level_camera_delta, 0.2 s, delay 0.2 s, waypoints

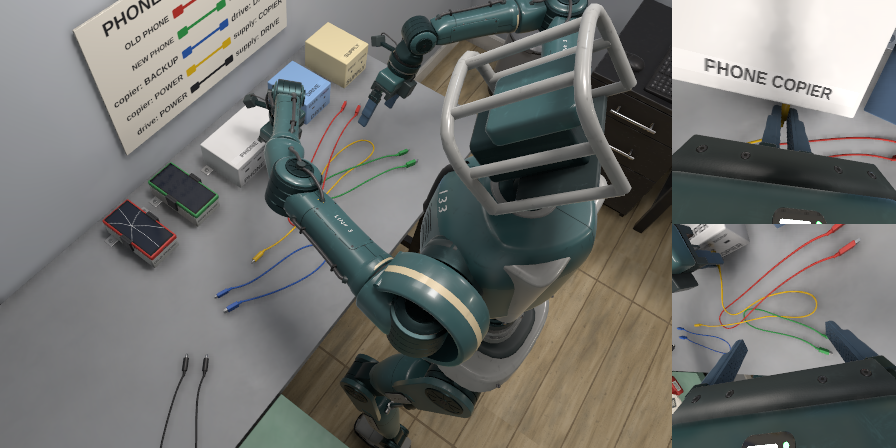R 148 961 890, -31 94 -14, 57 30 77, 110. L -83 1067 852, -14 99 9, 59 1 81, 10. Base. Camera 1122, 5 85 52, 100 -5 0

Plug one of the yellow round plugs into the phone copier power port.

R499501502500500500500 L490501506502500502490 B501500500
